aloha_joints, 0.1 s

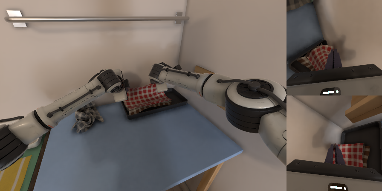R joints 95 -2 -114 35 60 -48 -39, 826 -100 101, 82 -16 -55, -58 -23 -79, 8. L joints 72 19 -64 78 28 -67 -24, 744 93 101, 82 -7 -57, 57 23 79, 2. Torso joints 197. Base. Head 0 32. Camera 160 0 428, 85 0 -53, 0 -100 0
[1.259, 0.339, -1.112, 1.354, 0.492, -1.165, -0.417, 0.02, 1.666, -0.039, -1.985, 0.612, 1.054, -0.846, -0.689, 0.06, 0.197, 0.000, 0.000, 0.000, 0.000, 0.559]

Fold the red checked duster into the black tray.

[1.260, 0.337, -1.106, 1.329, 0.513, -1.144, -0.439, 0.00, 1.647, -0.068, -1.971, 0.543, 1.078, -0.836, -0.741, 0.04, 0.197, 0.000, 0.000, 0.000, 0.000, 0.560]
